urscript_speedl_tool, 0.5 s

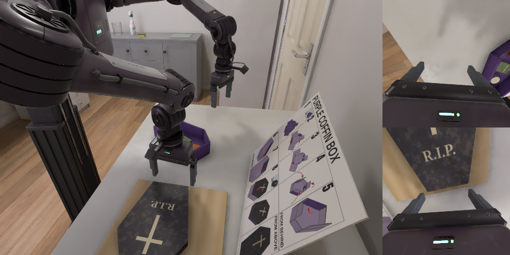R -60 474 481, 0 100 0, -94 0 34, 110. L 121 414 872, -1 100 0, -60 0 -80, 110. Base. Camera 1320, -1 54 84, 100 2 0

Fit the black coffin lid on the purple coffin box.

speedl(in_tool([0.006, 0.012, 0.041, -0.01, 0.01, -0.07]), a=5) # right
rq_move(0) # right
speedl(in_tool([0.000, 0.000, 0.000, 0.00, 0.00, 0.00]), a=5) # left
rq_move(0) # left
set_base([0.000, 0.000, 0.000])
